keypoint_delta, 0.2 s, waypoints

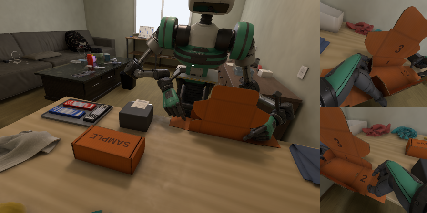R 140 374 641, 59 81 -7, -12 1 -99, 18, tips 15 24 124, 15 71 126, 6 44 74, -10 40 66, -21 39 60. L 390 387 568, -84 49 21, 26 4 96, 89, tips 16 29 116, 16 -107 123, 6 -44 74, -10 -40 66, -20 -38 59. Base. Camera 412, 4 46 88, 100 -8 0

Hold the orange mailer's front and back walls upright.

R500502498500500504499500495t500499500i500500500m500500500r500500500l500500500 L498511499497492499499497508t502498501i500502501m500500501r500500500l499500501 B500500500
